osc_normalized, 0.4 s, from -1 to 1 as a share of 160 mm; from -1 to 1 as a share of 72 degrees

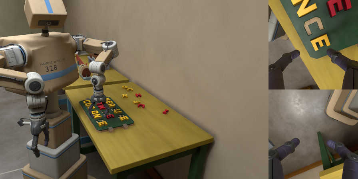R 320 -386 102, 0 0 -100, -33 94 0, 59, tips 0 -38 146, 0 37 146. L 338 48 66, 0 2 -100, 87 49 1, 58, tips 0 38 146, 0 -37 146. Base. Camera 978 -960 701, -36 86 -36, 92 40 5

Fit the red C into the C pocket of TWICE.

[0.003, 0.001, -0.001, 0.000, 0.000, 0.000, 0.06, 0.000, 0.000, 0.000, 0.000, 0.000, 0.000, 0.000, 0.002, 0.000, 0.000, 0.000, 0.000, 0.08, 0.000, 0.000, 0.000, 0.000, 0.000, 0.000, -0.058, 0.250, -0.105]
